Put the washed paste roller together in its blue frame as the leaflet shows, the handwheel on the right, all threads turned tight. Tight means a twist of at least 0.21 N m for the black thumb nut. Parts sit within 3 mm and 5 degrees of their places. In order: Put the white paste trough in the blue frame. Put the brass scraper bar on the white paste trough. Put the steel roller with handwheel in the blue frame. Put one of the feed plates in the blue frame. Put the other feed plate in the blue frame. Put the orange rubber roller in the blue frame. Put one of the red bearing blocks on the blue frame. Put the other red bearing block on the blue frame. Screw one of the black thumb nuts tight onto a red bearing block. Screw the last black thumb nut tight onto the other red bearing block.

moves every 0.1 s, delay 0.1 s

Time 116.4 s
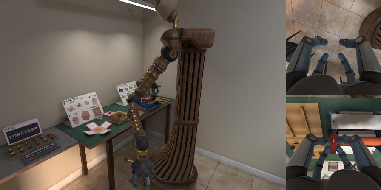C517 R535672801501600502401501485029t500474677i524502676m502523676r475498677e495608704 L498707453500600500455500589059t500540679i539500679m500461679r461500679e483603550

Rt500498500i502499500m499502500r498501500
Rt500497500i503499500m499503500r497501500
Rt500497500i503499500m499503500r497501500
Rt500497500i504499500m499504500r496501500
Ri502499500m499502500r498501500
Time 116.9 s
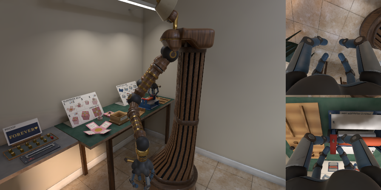C517 R535673801501600502401501485036t500471678i528502677m502527676r472498677e495608704 L498707453500600500455500589059t500540679i539500679m500461679r461500679e483603550

Ri502499501m499503501r498501501
Rt500498501i503499502m499503502r498501502
Rt500498501i503499502m499504502r497501502
Rt500498501i503499501m499504501
Rm500503501
Rr499501500
Rt500499500i501500500
R501495500r499500500
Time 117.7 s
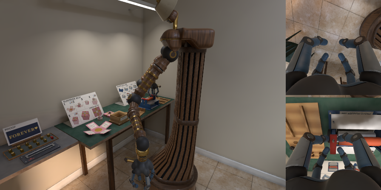C517 R535673801501600502401501485047t500467679i533500679m500533679r467500679e495608704 L498707453500600500455500589059t500540679i539500679m500461679r461500679e483603550

R501486500r499500500
R501478503t500504500i496500500m500495500r504500500e494495506
R501473509e493493513
R499478521t500504500i496500500e497493524
R498490537499500500500t500502499i495500498m500495498r505500498e500492536
